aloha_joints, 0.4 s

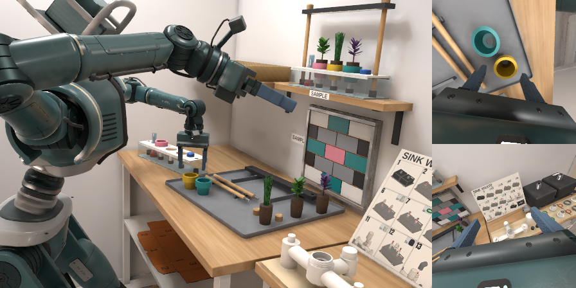R joints 2 112 25 128 -107 49 -123, 480 -304 424, 91 7 -40, 8 -100 0, 110. L joints 72 83 -80 121 -96 84 119, 350 364 89, 0 0 -100, -99 17 0, 73. Torso joints 358. Base. Camera 300 -1046 517, 9 97 -24, 100 -8 5
[1.249, 1.452, -1.390, 2.120, -1.669, 1.473, 2.074, 0.66, 0.027, 1.951, 0.434, 2.229, -1.875, 0.847, -2.140, 1.00, 0.358, 0.000, 0.000, 0.000]

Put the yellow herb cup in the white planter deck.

[1.194, 1.451, -1.423, 2.116, -1.721, 1.401, 2.078, 0.66, 0.027, 1.951, 0.434, 2.229, -1.875, 0.847, -2.140, 1.00, 0.358, 0.000, 0.000, 0.000]
